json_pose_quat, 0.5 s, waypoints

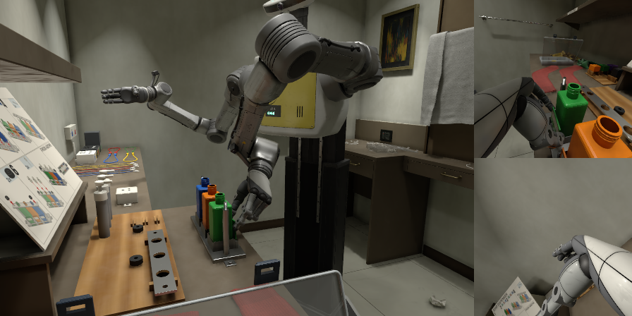R 411 -561 375, 76 65 -3, 65 -76 -9, 104, tips 9 -10 133, 25 112 135, 7 113 135, -11 113 131. L 510 102 65, 60 -23 -77, -46 -88 -10, 30, tips 13 -17 134, 16 -79 135, 7 -48 68, -12 -47 60. Base. Camera 1033 572 361, -74 -65 -20, -66 75 -1
{"right": {"position": [0.411, -0.561, 0.375], "rotation": [0.269, -0.685, -0.220, -0.640], "gripper": 0.104, "thumb": [0.009, -0.010, 0.133], "index": [0.025, 0.112, 0.135], "middle": [0.007, 0.113, 0.135], "ring": [-0.011, 0.113, 0.131]}, "left": {"position": [0.510, 0.102, 0.065], "rotation": [0.036, 0.908, -0.241, 0.340], "gripper": 0.030, "thumb": [0.013, -0.017, 0.134], "index": [0.016, -0.079, 0.135], "middle": [0.007, -0.048, 0.068], "ring": [-0.012, -0.047, 0.060]}, "base": [0.000, 0.000, 0.000]}

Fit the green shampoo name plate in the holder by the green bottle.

{"right": {"position": [0.410, -0.561, 0.375], "rotation": [0.269, -0.685, -0.220, -0.641]}, "left": {"position": [0.513, 0.106, 0.056], "rotation": [0.079, 0.915, -0.226, 0.326], "gripper": 0.015, "thumb": [0.014, -0.027, 0.133], "index": [0.017, -0.070, 0.134]}}
